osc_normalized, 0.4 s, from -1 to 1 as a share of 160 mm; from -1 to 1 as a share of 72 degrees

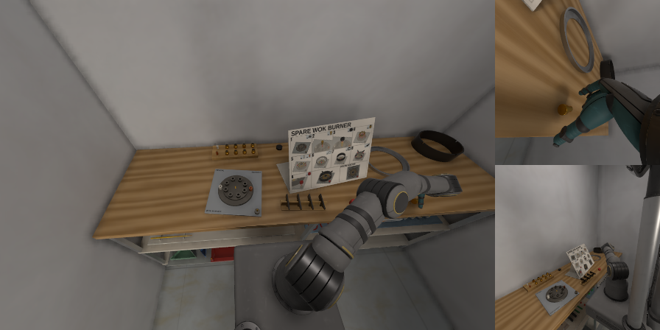R 318 -611 59, -24 -32 -91, 87 -50 -5, 60, tips 12 -10 103, 13 89 104, 5 36 66. Base. Camera 17 152 694, 65 -5 -76, -7 -100 0

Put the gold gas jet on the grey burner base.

[0.007, -0.047, -0.003, -0.085, 0.024, 0.154, -0.09, 0.000, 0.078, 0.008, -0.003, -0.071, 0.008, 0.002, 0.007, -0.017, 0.000, 0.000, 0.000]
